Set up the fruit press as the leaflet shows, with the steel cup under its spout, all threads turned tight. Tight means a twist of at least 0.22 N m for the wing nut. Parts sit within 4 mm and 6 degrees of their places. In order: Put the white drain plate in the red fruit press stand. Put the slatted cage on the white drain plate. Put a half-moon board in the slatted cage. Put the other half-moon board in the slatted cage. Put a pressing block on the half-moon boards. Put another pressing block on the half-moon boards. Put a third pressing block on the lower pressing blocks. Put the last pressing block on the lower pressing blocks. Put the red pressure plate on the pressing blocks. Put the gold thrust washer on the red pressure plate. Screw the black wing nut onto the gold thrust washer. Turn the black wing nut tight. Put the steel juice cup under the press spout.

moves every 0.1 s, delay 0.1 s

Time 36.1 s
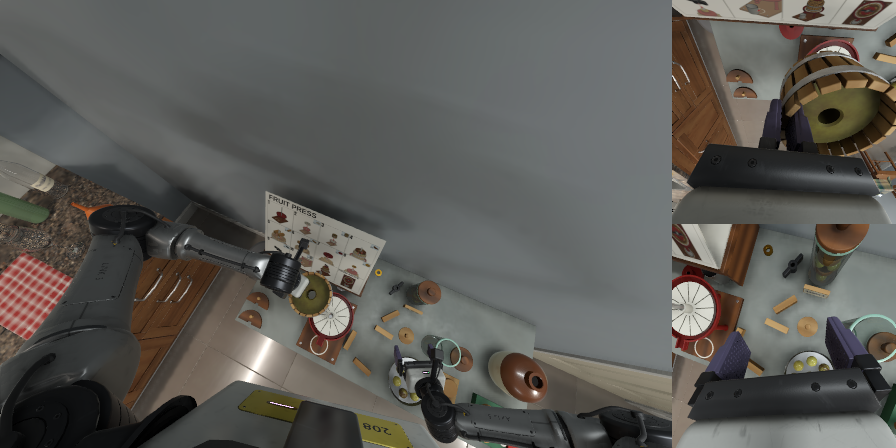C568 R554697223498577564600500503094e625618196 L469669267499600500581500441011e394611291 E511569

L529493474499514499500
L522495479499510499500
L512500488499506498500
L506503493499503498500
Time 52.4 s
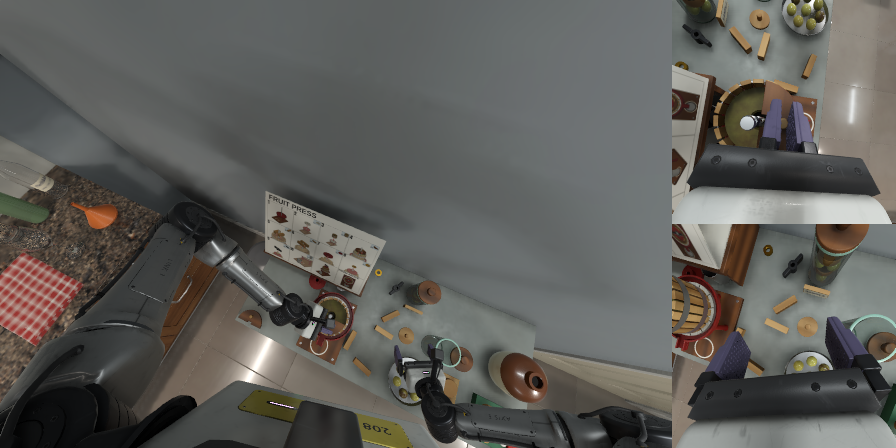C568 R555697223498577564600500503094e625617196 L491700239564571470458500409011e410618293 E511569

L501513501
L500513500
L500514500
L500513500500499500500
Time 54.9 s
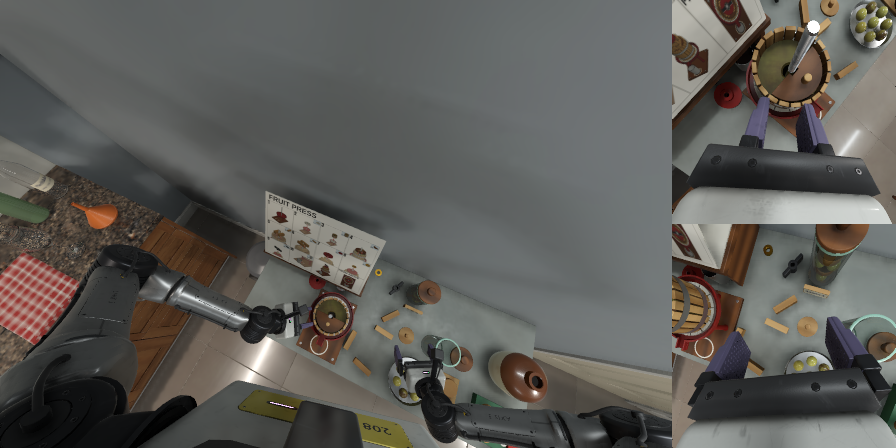C568 R555697223498577564600500503094e625617196 L471699247565575514521500402036e376623268 E511569

L489496503500480502500
L489496503500480502500
L489497502499479501500
L489497503499480501500
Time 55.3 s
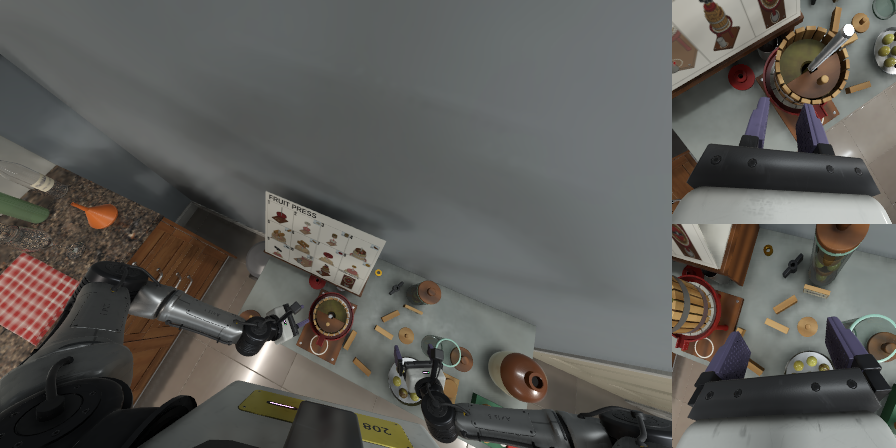C568 R555697223498577564600500503094e625618196 L467698248556577531548500412036e372625259 E511569

L489498503499480502500
L489499503499480502500
L489501501499480502500
L488503502499480501500
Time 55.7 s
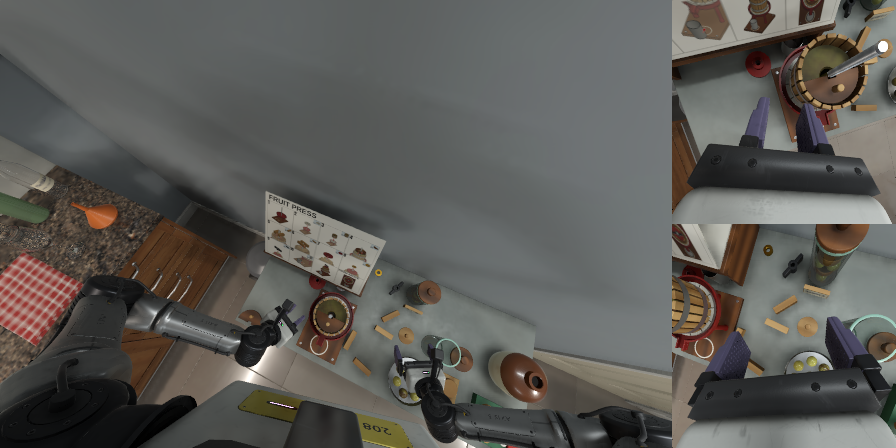C568 R555697223498577564600500503094e625618196 L462697249543579544571500430036e371628253 E511569

L488505502499480501500
L488506502498480501500
L489507501498480501500
L488507501498480501500
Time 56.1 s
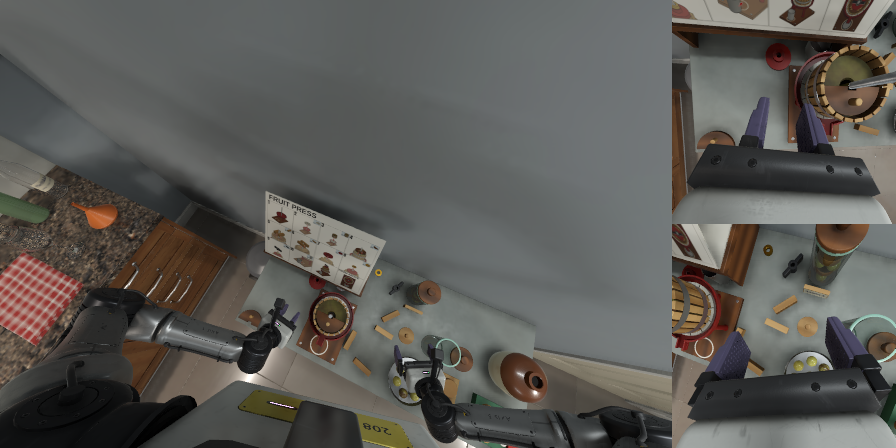C568 R555697223498577564600500503094e625618196 L457700250528581552588499453036e371631247 E511569

L488507501498480501500
L487507501498480501500
L488507501499480501500
L488507501498480501500e505507493
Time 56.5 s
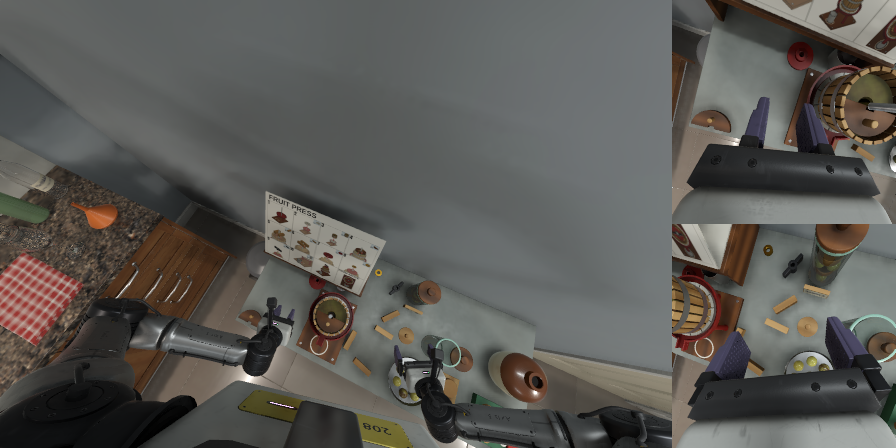C568 R555697223498577564600500503094e625618196 L452702250512582556598500480036e373634242 E511569

L489507501498480501500
L488507501498480500500
L488507500498480500500
L488506500498480500500
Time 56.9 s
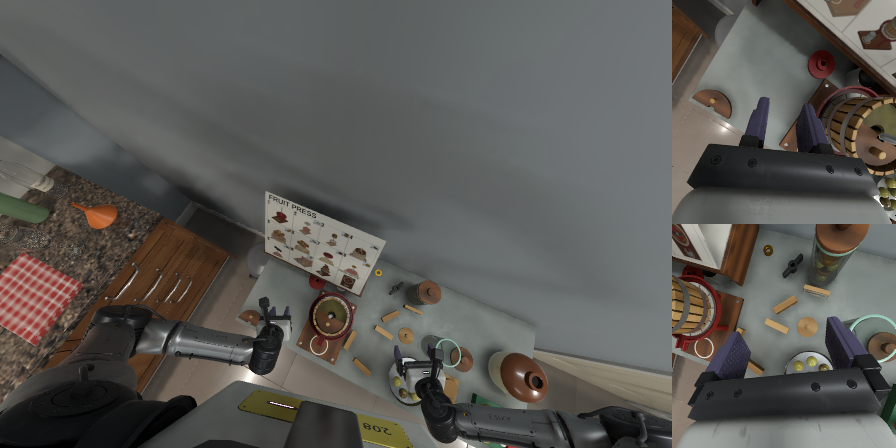C568 R555697223498577564600500503094e625617196 L447705250495584554600500509036e374636239 E511569

L489506500498480500500
L488507500498480500500
L488507499498480499500
L489507500499480499500
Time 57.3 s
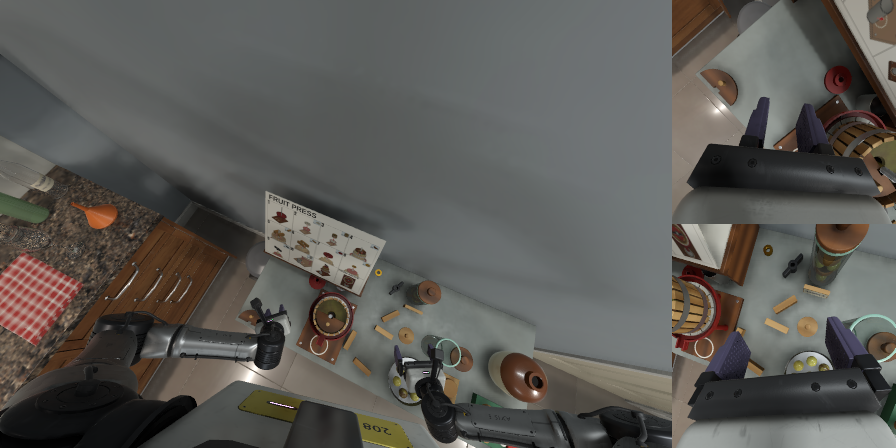C568 R555697223498577564600500503094e625617196 L442708251481586548593500537036e375638235 E511569

L489507499498480499500
L489507499498480499500
L488507499498480499500
L488507500499480499500
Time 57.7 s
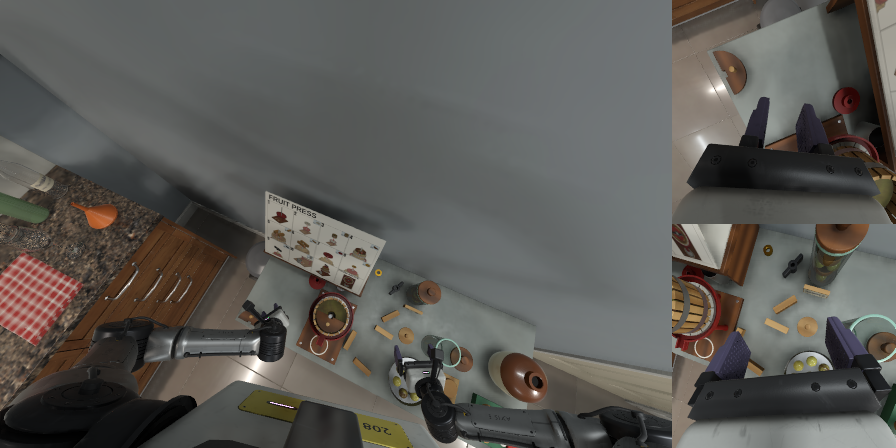C568 R555697223498577564600500503094e625617196 L437711250469587539578500562036e376639231 E511569

L489507499499480499500
L490507499499480499500
L490507499498480499500
L490506499498481498500
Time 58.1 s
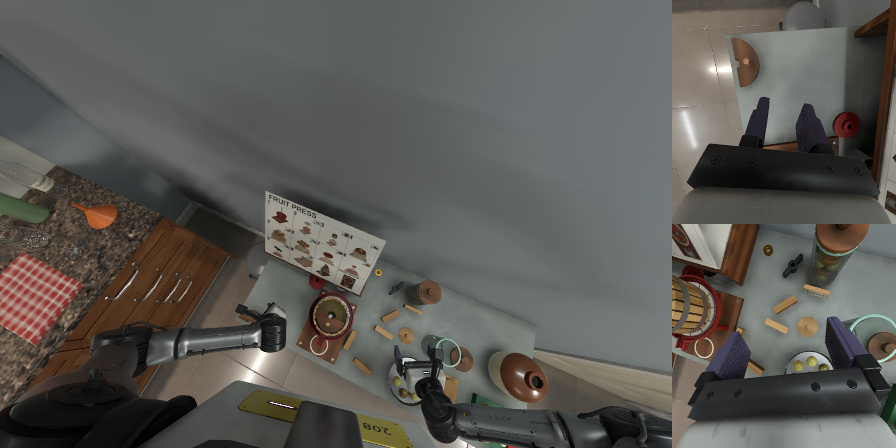C568 R555697223498577564600500503094e625617196 L433714250461588527557500582036e377640228 E511569

L490506499499482498500
L493504499500488499500
hold
hold
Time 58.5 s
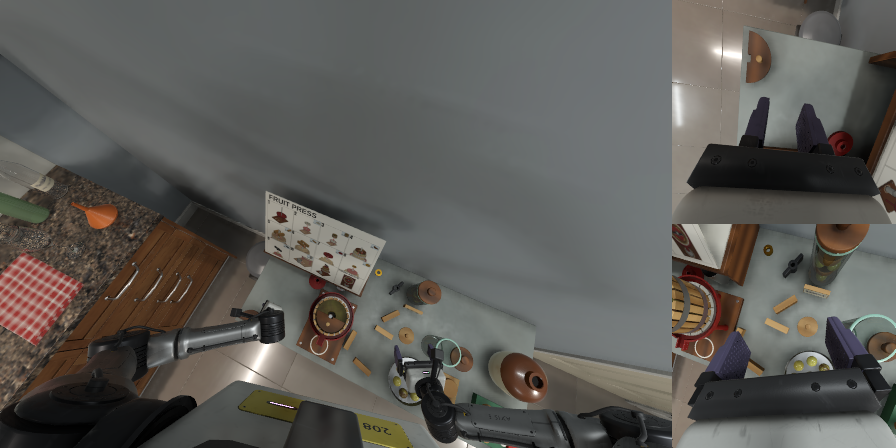C568 R555697223498577564600500503094e625617196 L430716250459589519542500591036e376640226 E511569

hold
L496503499499492499500
L492506499499484498500e499499498
L490507499499480498500
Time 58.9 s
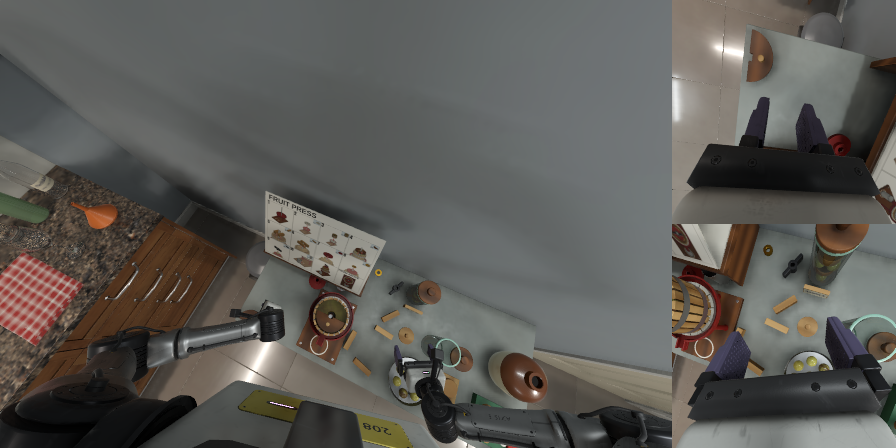C568 R555697223498577564600500503094e625617196 L429717249458590514532500595036e376640226 E511569

L489507499500480499500
L490507499500480498500
L491508499500480498500
L490508499500480498500
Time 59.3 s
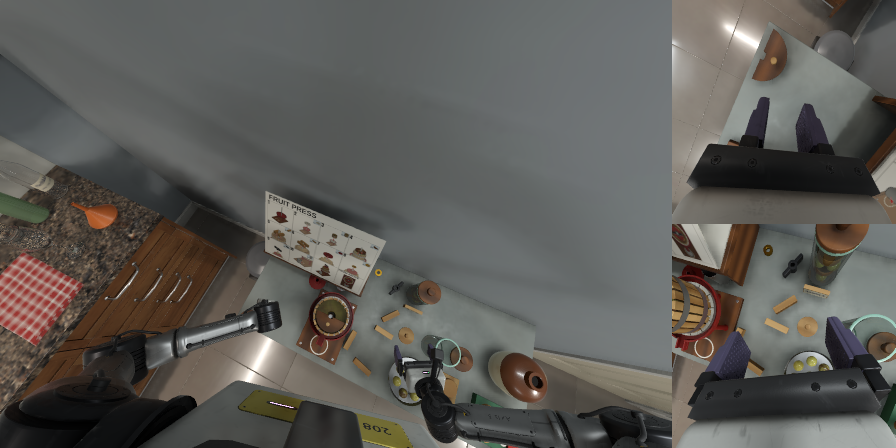C568 R555697223498577564600500503094e625618196 L424720249458591502503500600036e376640223 E511569

L491508499500480498500
L490509499500480498500
L491509500500480498500
L491509500501480498500
